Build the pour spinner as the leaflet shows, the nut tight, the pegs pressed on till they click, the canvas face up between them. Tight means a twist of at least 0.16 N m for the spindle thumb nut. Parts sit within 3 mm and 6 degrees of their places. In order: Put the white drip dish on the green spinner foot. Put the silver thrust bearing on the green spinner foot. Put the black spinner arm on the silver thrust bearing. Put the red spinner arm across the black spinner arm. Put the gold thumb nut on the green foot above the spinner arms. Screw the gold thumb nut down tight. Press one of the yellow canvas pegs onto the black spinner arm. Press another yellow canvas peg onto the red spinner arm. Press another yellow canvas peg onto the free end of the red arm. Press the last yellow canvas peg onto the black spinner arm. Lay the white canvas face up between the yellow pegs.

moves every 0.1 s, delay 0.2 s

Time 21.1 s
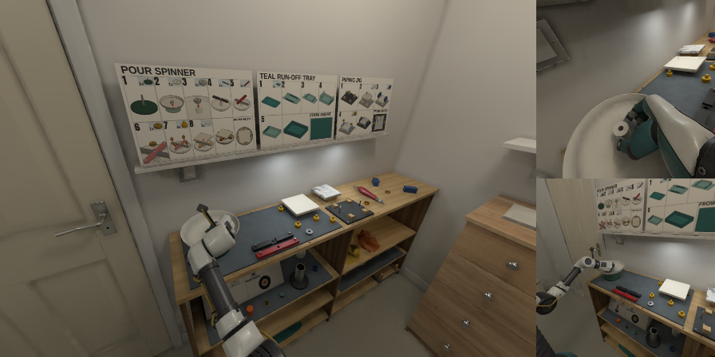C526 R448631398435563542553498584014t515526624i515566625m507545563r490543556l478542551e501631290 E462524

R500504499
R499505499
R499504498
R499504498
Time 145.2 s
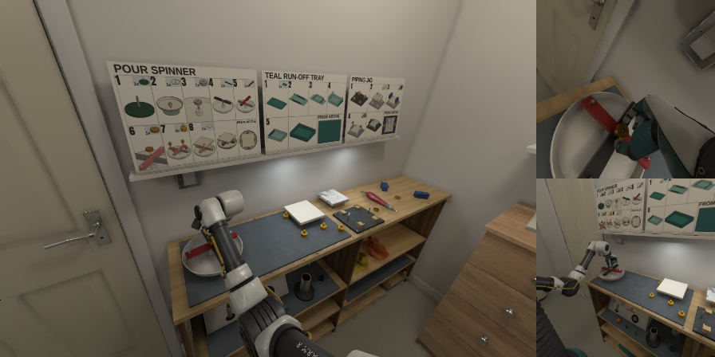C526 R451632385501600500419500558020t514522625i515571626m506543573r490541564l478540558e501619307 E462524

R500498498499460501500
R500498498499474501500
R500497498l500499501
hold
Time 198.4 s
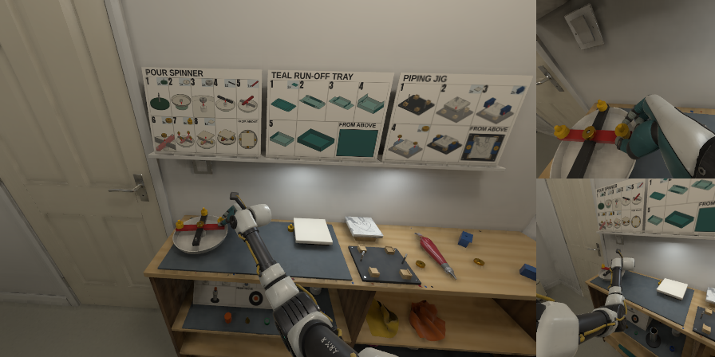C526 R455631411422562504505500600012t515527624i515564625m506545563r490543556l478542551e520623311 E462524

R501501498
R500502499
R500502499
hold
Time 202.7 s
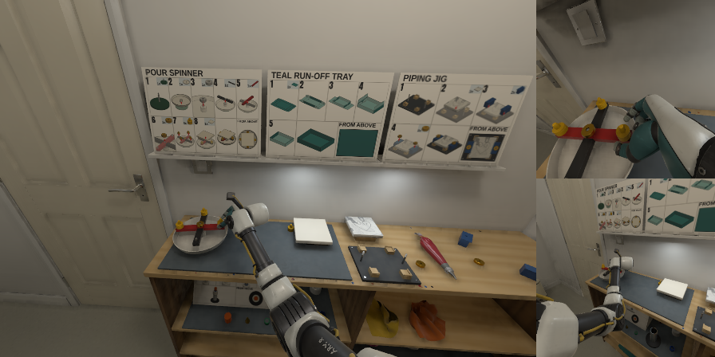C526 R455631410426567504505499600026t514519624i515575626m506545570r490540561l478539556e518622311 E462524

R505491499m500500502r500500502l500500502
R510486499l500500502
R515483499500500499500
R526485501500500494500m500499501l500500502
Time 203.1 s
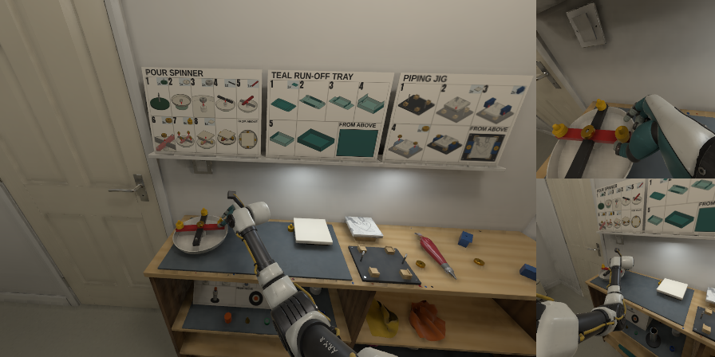C526 R456629410426567504505499600025t515519624i515575626m506544573r490540565l479539558e519622311 E462524

R540491506500500485500
R551498510499500477500
R555502512498500472500
R556505512498500470500
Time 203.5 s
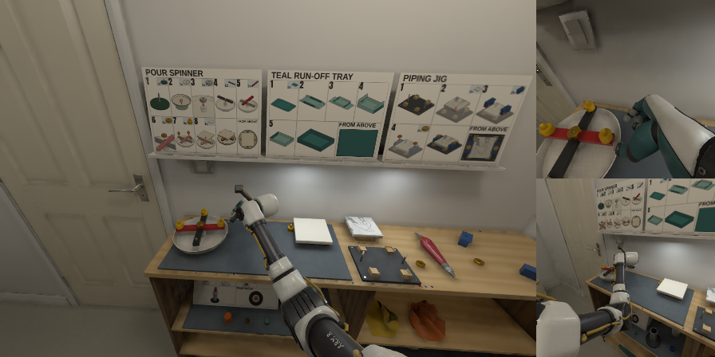C526 R468626412435575504505499600025t515519624i515575626m506543574r490540566l478539560e524621314 E462524

R554506512498500469500
R555507512499500468500
R554508512499500468500
R554510512499500469500
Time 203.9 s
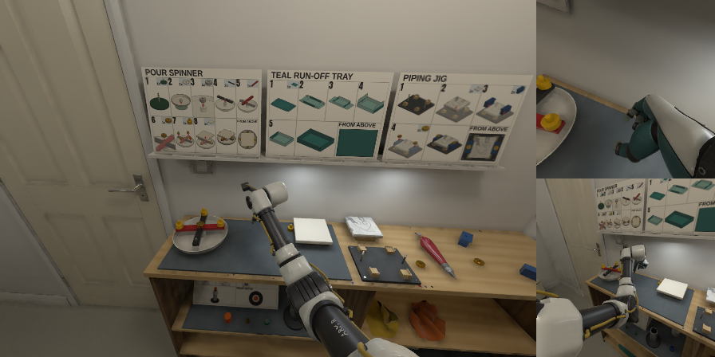C526 R491629417469595502505500600025t515519624i515575626m506543574r490540566l478539560e527615319 E462524

R553512512498500470500
R551512511499501472500
R546512510499501475500
R538511508500500480500
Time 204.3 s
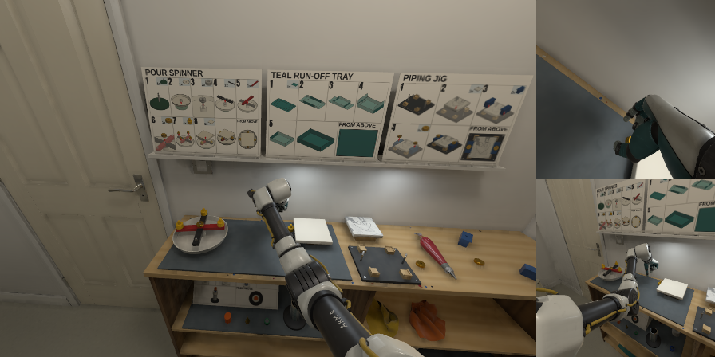C526 R513634422508600500504500600025t515519624i515575626m506543574r490540566l478539560e526610323 E462524

R528508506500500485500
R517504503500500491500
R508501500
hold
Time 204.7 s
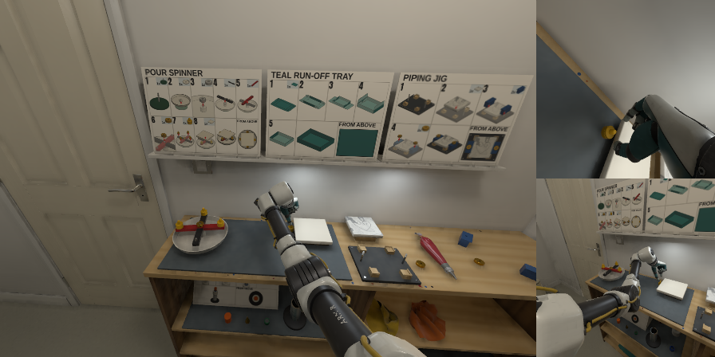C526 R528639426532595498505500600025t515519624i515575626m506543574r490540566l478539560e526607325 E462524

hold
hold
R499507498
R499516498
R499522498500500499500
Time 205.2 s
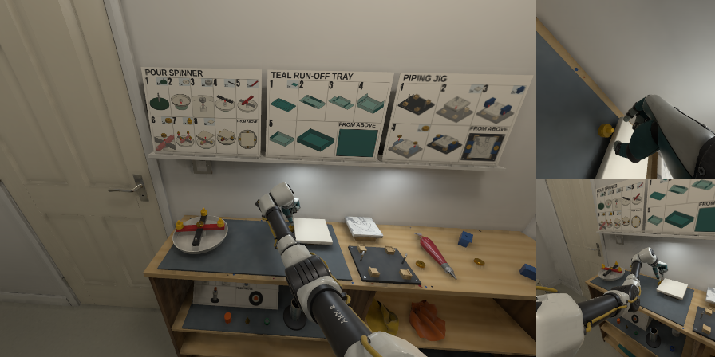C526 R529639426534594498505500600025t515519624i515575626m506543574r490540566l478539560e526607325 E462524

R499519499
R499515498
R499510498
R500506498
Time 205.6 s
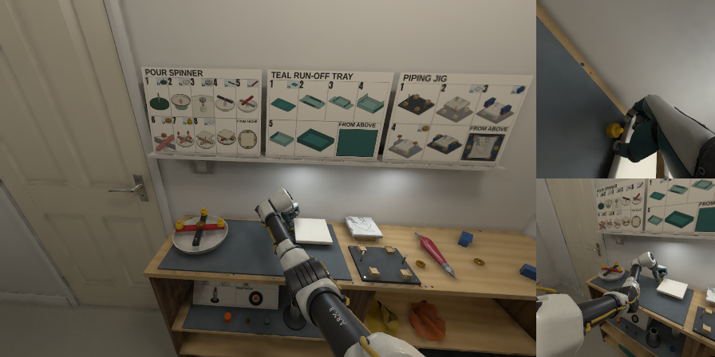C526 R529646426535594498505500600025t515519624i515575626m506543574r490540566l478539560e525608324 E462524

R500504498
hold
hold
hold
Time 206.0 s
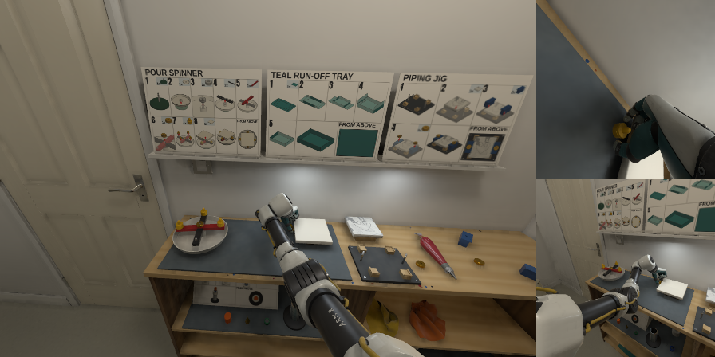C526 R529650426535594498505500600025t515519624i515575626m506543574r490540566l478539560e525609323 E462524

hold
hold
hold
R500497498
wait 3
Rt500505500i500493500
hold
Rt500505500i500493499
Rt500504500i500493499
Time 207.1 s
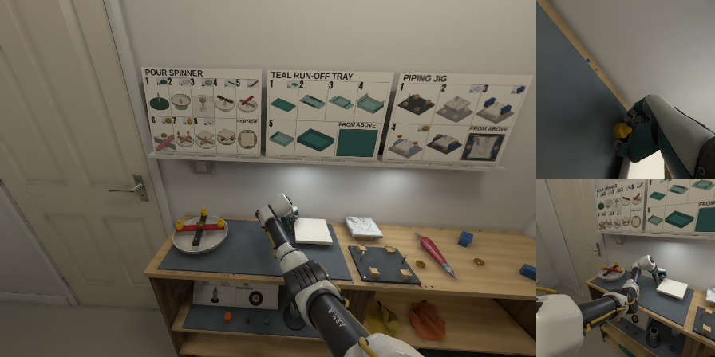C526 R529651426535594498505500600023t515520624i515574626m506543574r490540566l478539560e525609323 E462524

Rt500504500i500494500
Rt500504500
Rt501504499i501497499
Rt501512497i502488496m500500498r500501498l501500498
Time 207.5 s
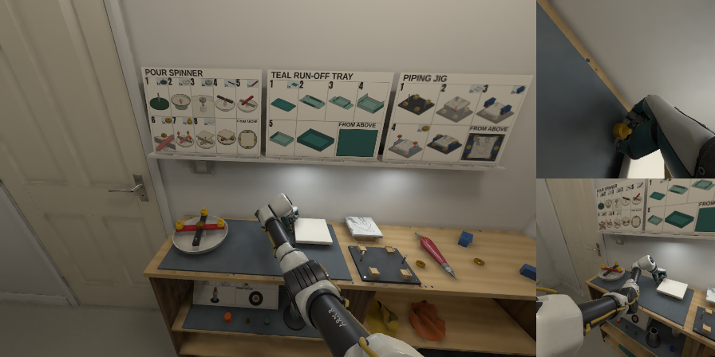C526 R529651426535594498505500600014t515525625i515566626m506543574r490540566l478539560e525609323 E462524

Rt502520494i503480493m500500497r500500497
Rt502522493i503479492l501500497
R499497498t502523493i504478492m500500497r500500497l501500497
R498496498m500500497r500500497
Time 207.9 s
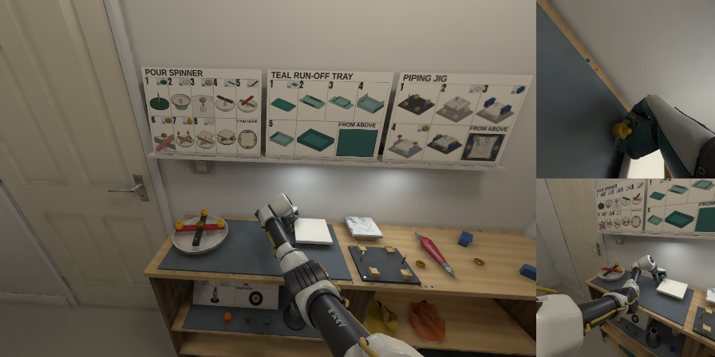C526 R529651426535594498505500600012t515527624i515564625m506543572r491540564l479539558e525609323 E462524

R496495499m500500497l500500498
R495490499m500500497r499500497l500500498
R495484499
R497477498m500500497r500501497l500501498
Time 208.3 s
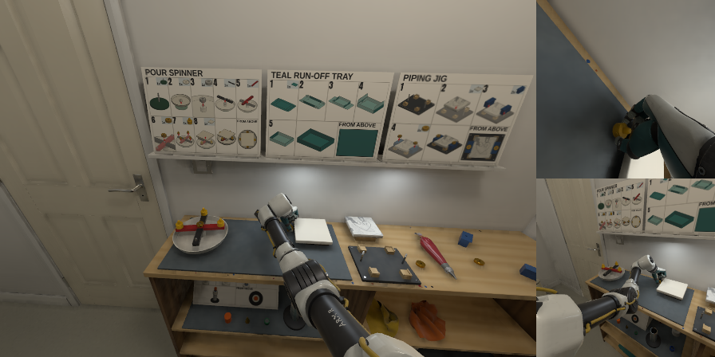C526 R528650426535594498505500600011t515527624i517564625m507544569r491540561l479539555e524609323 E462524

R497474497500499500500
R485473491500495500500m500500497r500501498l500501498
R470475485500489500500
R456479479500484500500
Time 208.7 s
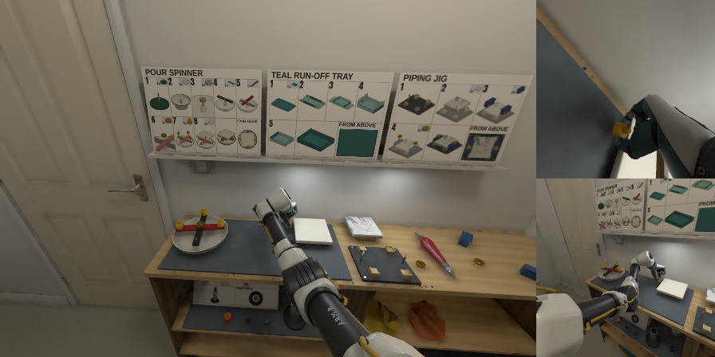C526 R527643426535594499505500600011t515527624i517564625m507544566r490540558l479540553e524607324 E462524

R450481476500481500500t503523493m500501499r500501499l500501499
R447484475500479500500
R446485475500477500500
R447486475500477500500r499502499
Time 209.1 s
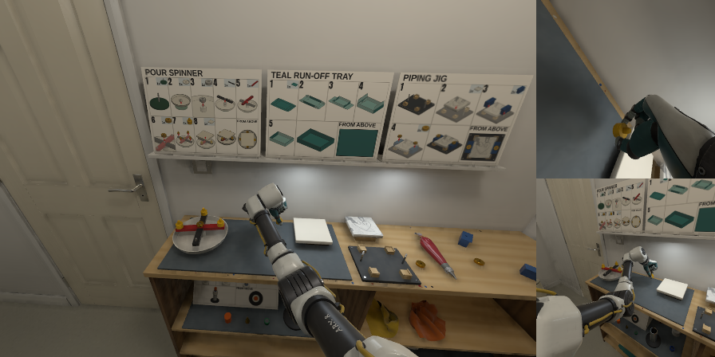C526 R512635420534594505486500599011t515527624i517564625m507544564r490541557l478541552e521612320 E462524

R447486475499477500500
R448486475499477500500
R447486475500477501500
R447488475500477501500
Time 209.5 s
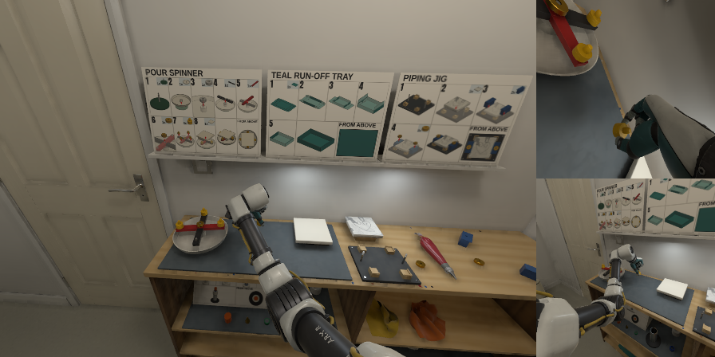C526 R489630410531594516454500589012t515527624i517564625m507545563r490543556l478541551e512617314 E462524

R447490475500477501500
R447491475500476500500t504523493
R446492475500476500500
R446494475500477500500
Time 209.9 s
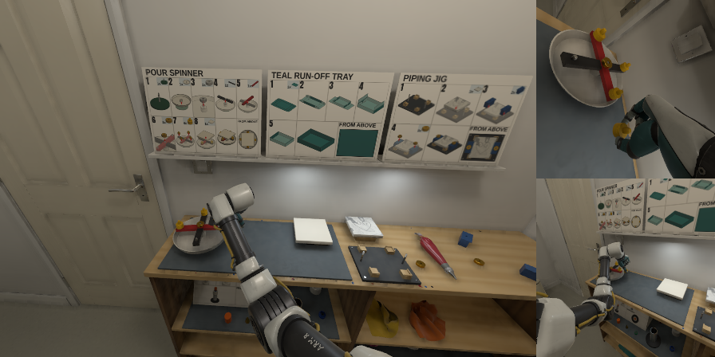C526 R471627402525594524432500573012t515527624i517564625m507545563r490543556l478541551e505617311 E462524

R448497476499478500500
R452500477499480500500
R458502480500483501500
R467504485500488501500
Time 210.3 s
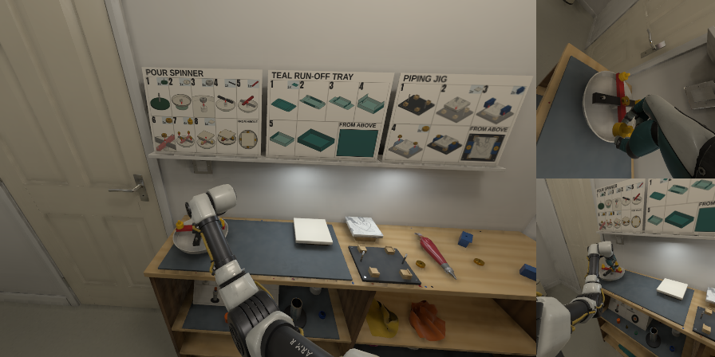C526 R450625393517594530412500548012t517527624i517564625m507545563r490543556l478541551e495615306 E462524

R477504490500492501500
R488502494500496500500
hold
R500498498
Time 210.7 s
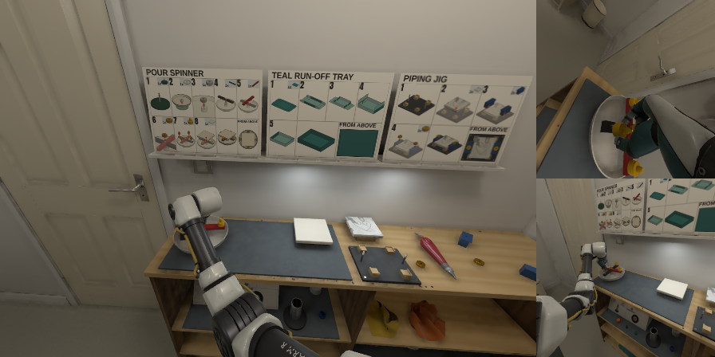C526 R437627388511594533405500532012t517527624i517564625m507545563r490543556l478541551e489612304 E462524

hold
hold
R500500499
R500501500
R500502501t502524492i502477491
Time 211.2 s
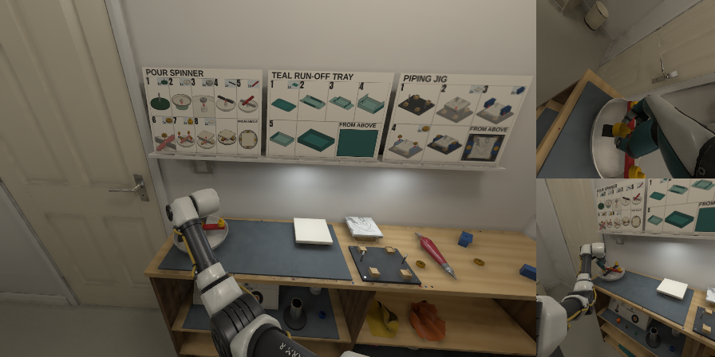C526 R436627387511594533405500531012t517527624i517564625m507545563r490543556l478541551e488612303 E462524

R500502501
R500502500
R500502499
R500502498501500501500
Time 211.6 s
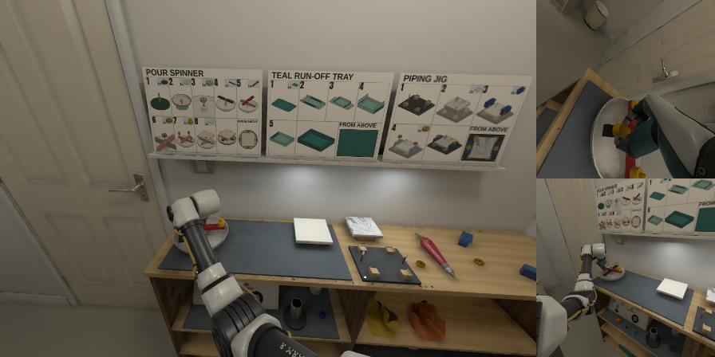C526 R436629388510594533405500531012t517527624i515564625m507544563r490543556l478541551e488613303 E462524

R501502497502500501500
R501502498503500501500
R500501499504500500500
R499501499
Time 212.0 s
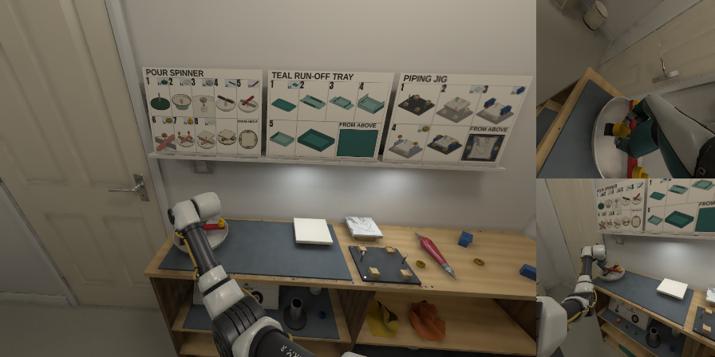C526 R436630388510593535405498531012t517527624i515564625m507544563r490543556l478541551e489614302 E462524

R498501498503500500500
R499502498
R500503498
Rt500524492
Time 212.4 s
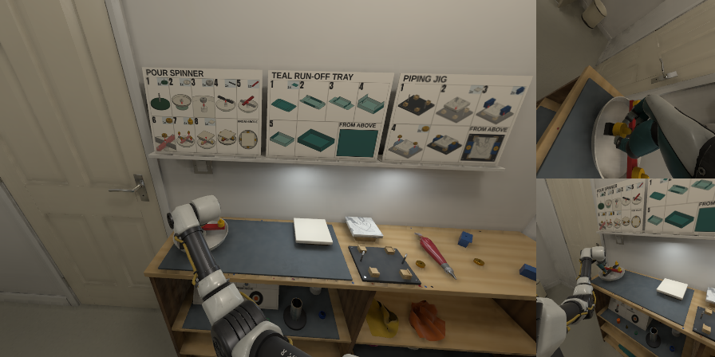C526 R435631388510592538405497531012t517527624i515563625m507544563r490543556l478541551e489615301 E462524

hold
hold
R500503498500500501500
R500506498500500502500
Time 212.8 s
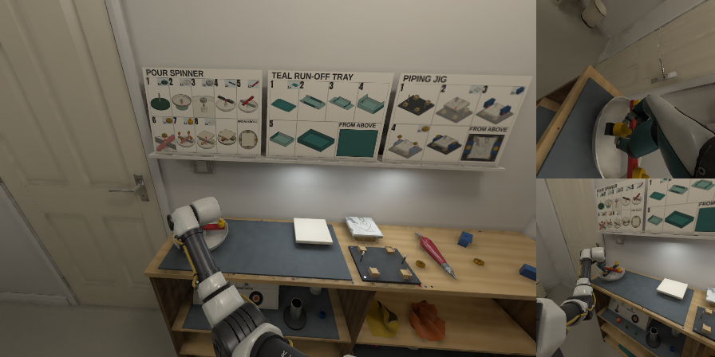C526 R435631388509592538405497531011t517528624i515564625m507544563r490543556l478541551e489616301 E462524

R501508498500500503500
R501509499501500502500
R501510499501500502500
R500511499
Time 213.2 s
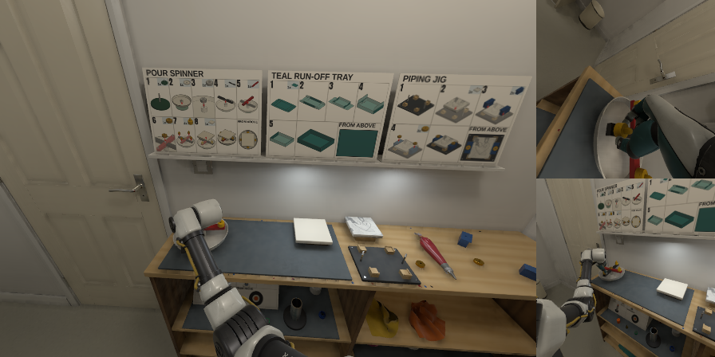C526 R435633388506592539405493531011t515528624i515564625m507544563r490543556l478541551e490618300 E462524

R501510499499500501500
hold
R501503500498500498500
R500495500497500496500
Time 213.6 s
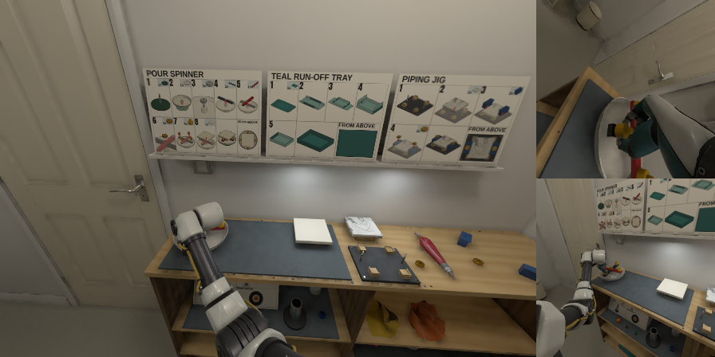C526 R435634388504591540405491530011t513528624i515564625m507544563r490543556l478541551e491619300 E462524

R499489502493500495500
R499486502490500495500
R500487501492500497500
hold
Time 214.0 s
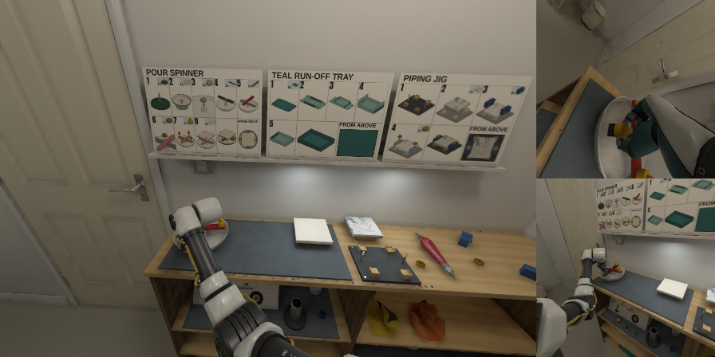C526 R435631388509594532405499531011t514528624i515564625m507544563r490543556l478541551e489614303 E462524

hold
hold
R500496498t502512497i502488497
Rt500499500i500499500
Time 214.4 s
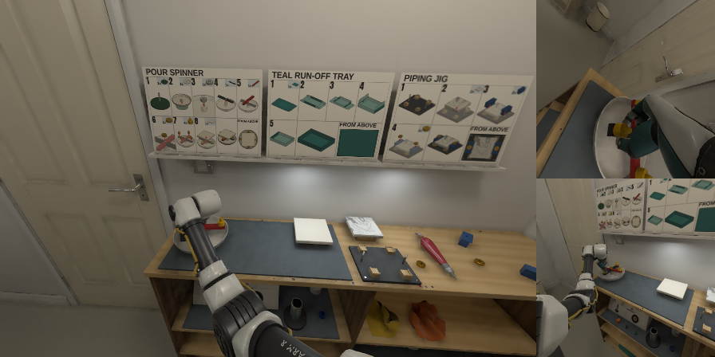C526 R436631388510595529405501531011t514528624i515564625m507544563r490543556l478541551e489612304 E462524

Rt500498500i500502500
Rt500496500i500504500
Rt500492500i500508500m500500502r500499502l500499502
Ri500508500m500499506r501497503l501497503
Rt501496500m500498507r500499505l501498505
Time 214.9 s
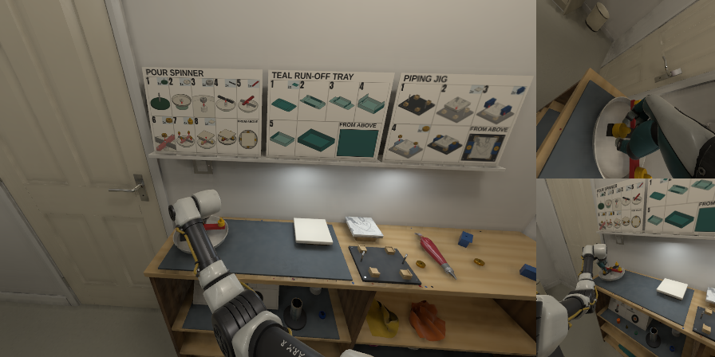C526 R436630388510595529405501531017t514524624i515567625m507545563r490543556l478541551e489612305 E462524

Rm500499507r500499503
Rm500500505r500501505
Rm500501504r500499505l500500502
R500496498
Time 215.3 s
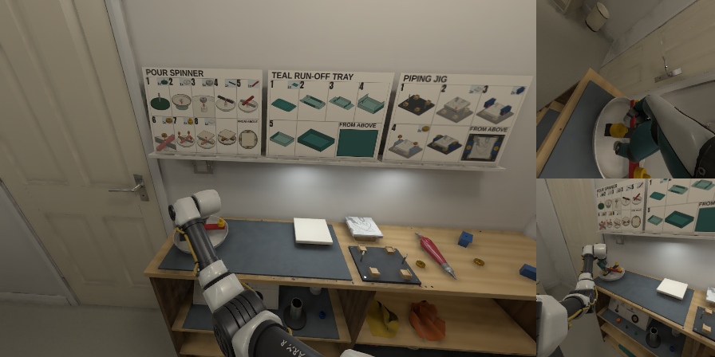C526 R435630388510595529405501531025t515519624i515574625m507543570r490541560l479539556e489612305 E462524

R500491498r500500502l500500502
R500484499r500500501
R501478499r500500501l501500502
R512476499501498497500
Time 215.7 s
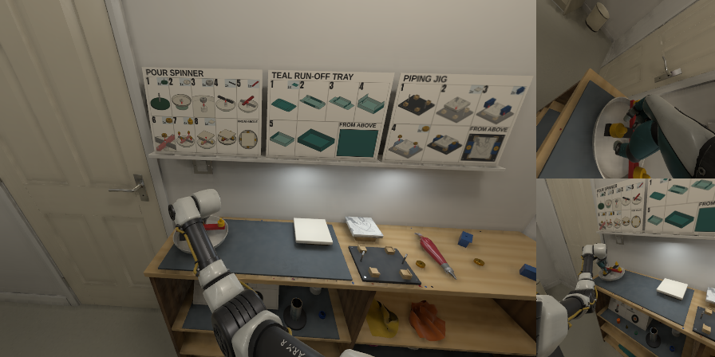C526 R436629388510595529405501531025t515519624i515575625m507544574r490540565l478539558e489611305 E462524

R532479499503494493500
R549484500505490489500
R558491501506487486500
R560496500506485484500
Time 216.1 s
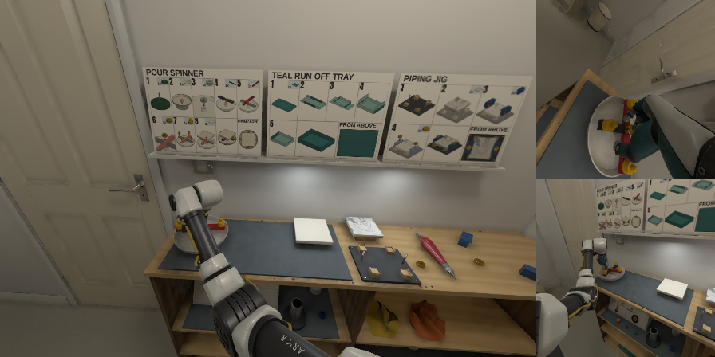C526 R441621388513594531404504528025t515519624i515575625m507544574r490540566l479539559e490610307 E462524

R560500500506484483500
R560503500506482482500
R561505500506480481500
R561507500506479480500
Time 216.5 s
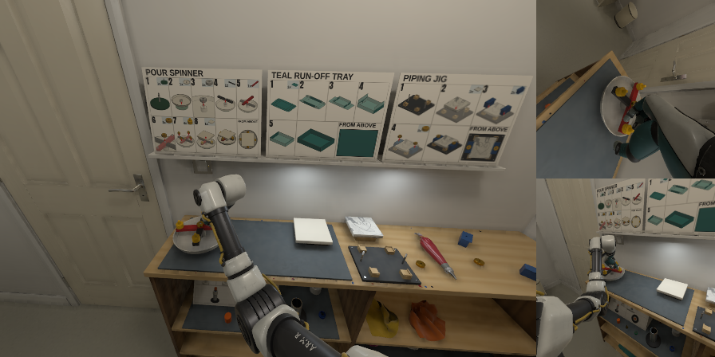C526 R463619389523587542403521511025t515519624i515575625m507544574r490540566l479539560e501615310 E462524

R561508500505478480500
R560509500504477480500
R561509500503476480500
R560510500502475480500
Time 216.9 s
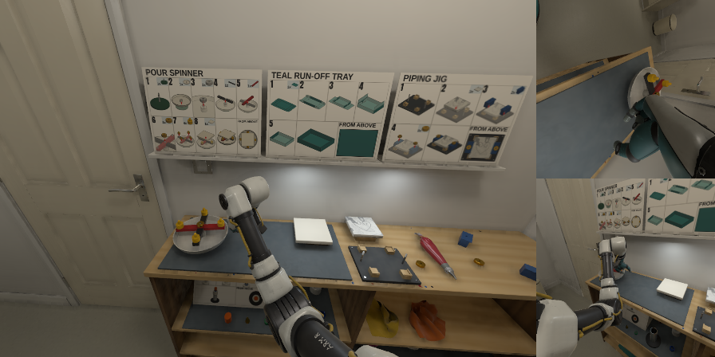C526 R487622390531576557412545487025t515519624i515575625m507544574r490540566l479539560e517620313 E462524

R560510500501474480500
R559510500500474480500
R559510501499474481500
R556510501498475482500
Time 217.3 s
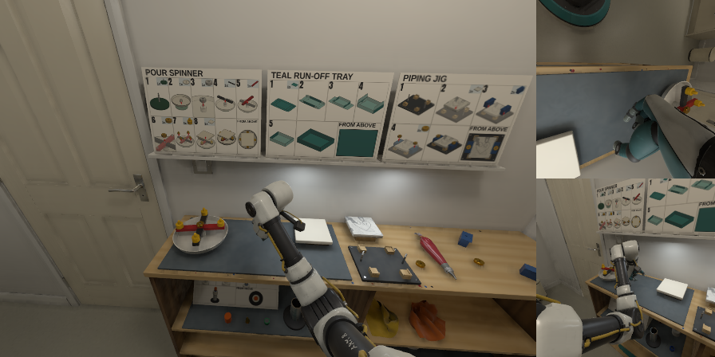C526 R510626392528566570435567463025t515519624i515575625m507544574r490540566l479539560e539622313 E462524

R551509501498477484500
R542507500498482487500
R532504500498487491500
R519502499498492495500
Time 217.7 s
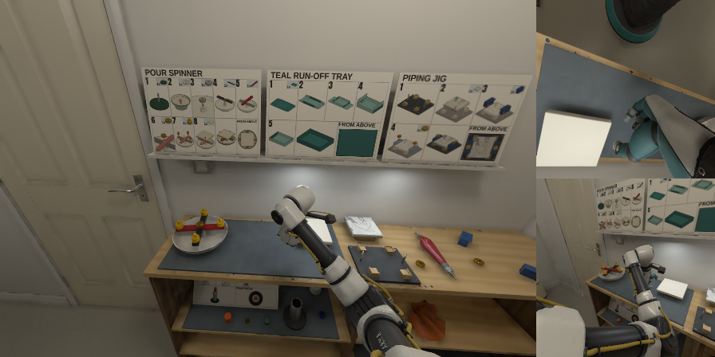C526 R533631393518561577472578444025t515519624i515575625m507544574r490540566l479539560e568614311 E462524

R509500499499496497500
hold
hold
hold
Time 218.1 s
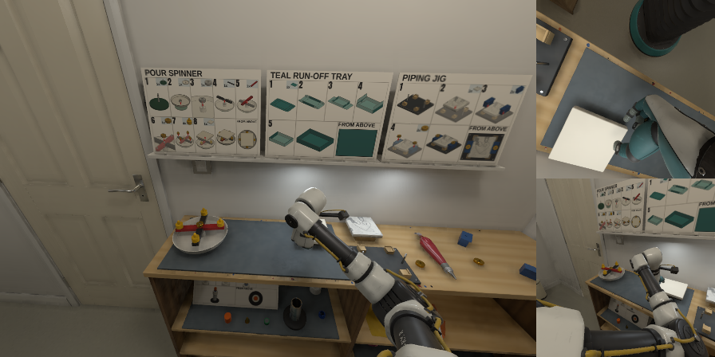C526 R540632393514562577483579440025t515519624i515575625m507544574r490540566l479539560e574609310 E462524

hold
hold
R499499500
hold
hold
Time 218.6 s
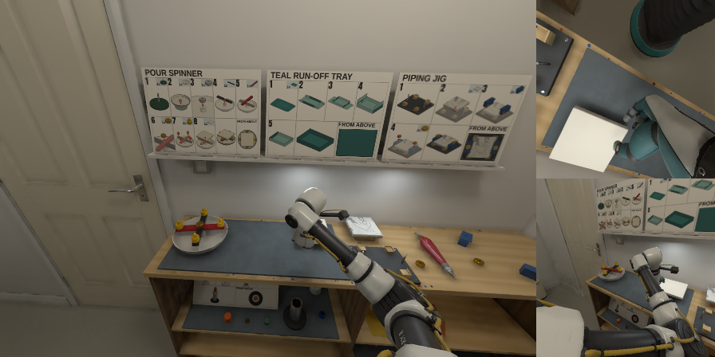C526 R540632393514562577483579440025t515519624i515575625m507544574r490540566l479539560e574610310 E462524

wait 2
Rt500497501i501504501m499500504
Rt500487502i503515502m498505523
Rt500477501i504521501m498528544
Rt500474498i505521499m501552545
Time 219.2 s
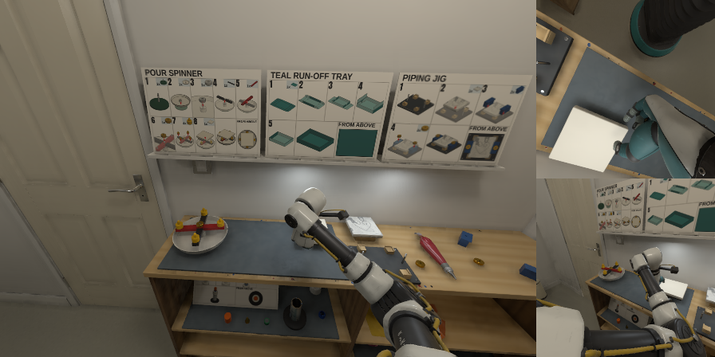C526 R540632393514562577483579440028t515517625i515577626m506543577r490540566l479539560e573610310 E462524

Rt500481497i502516497m502553528
Ri504510497m500534507
Rm500518500
hold
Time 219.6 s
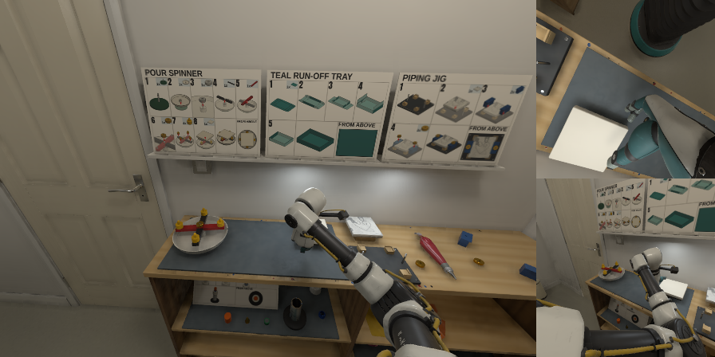C526 R540632393514562577483579440088t515492624i520601626m506588626r490540566l479539560e573610310 E462524

R500499499t500505501i501496500m500493500
R500504500t500516501i501490500m500489500
R500509502499500500500m500489500
R499516503498500500500t500512500m500488500
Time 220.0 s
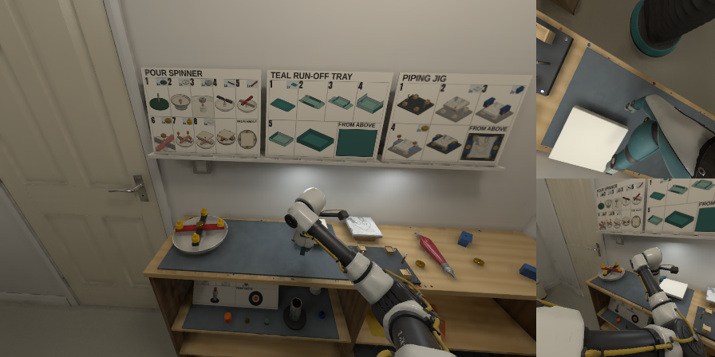C526 R540632393514562577483579440093t515491624i523598627m506600626r490540566l479539560e573610310 E462524

R499518504498500501500t500511500i500493499m500488500
R499517503498500500500t500514500i500490500m500488500
R500512502t500513500i500489500m500488500
Rt500510500i500489500m500489500
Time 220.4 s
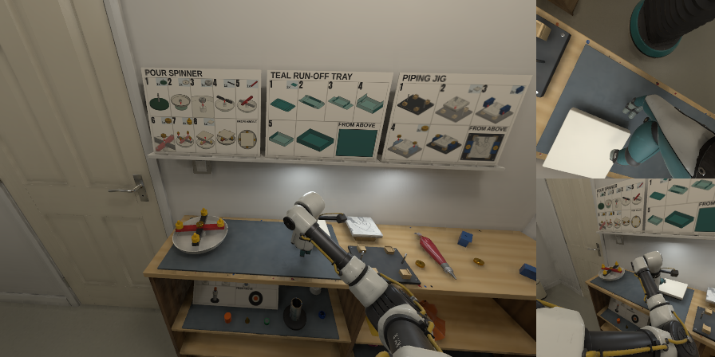C526 R540639395514564576483577439063t515508624i524588626m506585626r490540566l479539560e569614310 E462524

R500500500t500502500i500490500m500495500
Rt500502500i500495500m500496500
Rt500500499
Rt500509498i499496499m500494498r500500498l500500499
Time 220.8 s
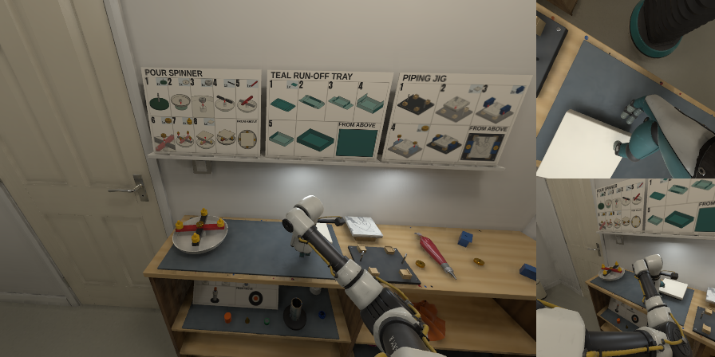C526 R540642395514564575483577438041t515519625i524576626m506574626r490540566l479539560e568615309 E462524

Rt500503499i500496499m500498499r500500499l499500500
Rt501510499i499493499m500495499r500500498l500500498
R500501501499500501500t500497501i500501500m500503501r500500501l500500501
R500506505498500501500
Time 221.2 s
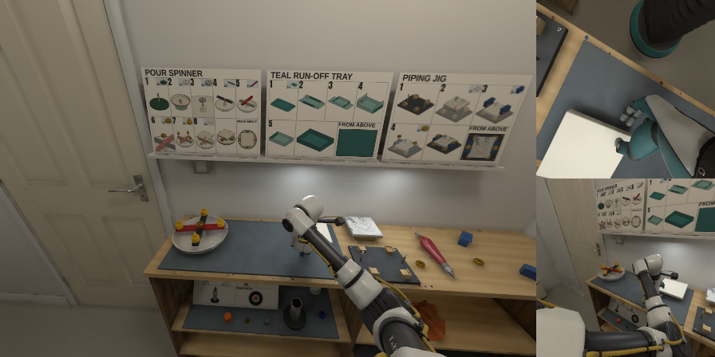C526 R540642395514564575483577438030t515525623i523570625m506569624r490540565l478539559e568615309 E462524

R500509509498500501500
R499509511498500501500
R500506513
R500503513499500500500
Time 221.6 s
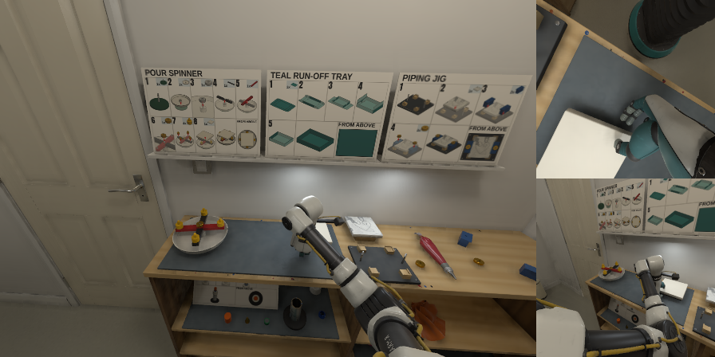C526 R540645399513566574482575436035t515522624i523572625m506572625r490540566l478539560e564616311 E462524

R500500512
R500498510
R500498508
R500497506
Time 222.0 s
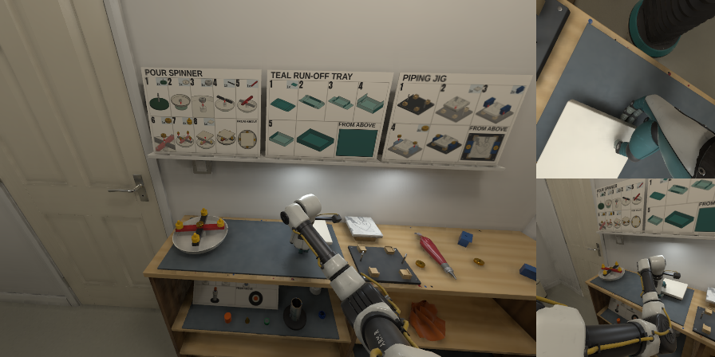C526 R540647403513567573482574435036t515522624i523572625m506572625r490540566l478539560e559616313 E462524

R500498503
hold
hold
hold
